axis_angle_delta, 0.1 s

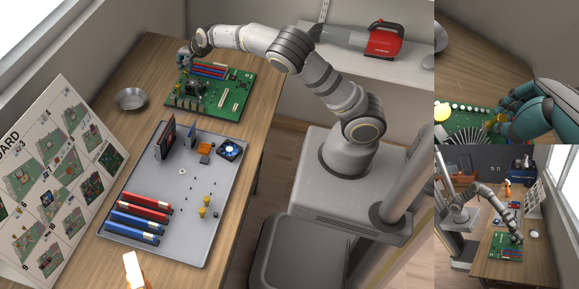R 600 -189 64, 0 1 -100, 83 -57 -1, 7, tips 10 28 104, 22 46 104, 4 50 105. Base. Camera 207 797 926, 18 -63 -76, -95 -31 3

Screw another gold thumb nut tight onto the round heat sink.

position: 0.2 -0.2 0.1; rotation: -0.03 -0.03 -1.00 14.5; gripper: 0.0; thumb: 0.7 2.9 -1.5; index: -0.6 -1.3 -0.7; middle: 0.0 -1.0 -0.5
base: 0.0 0.0 0.0
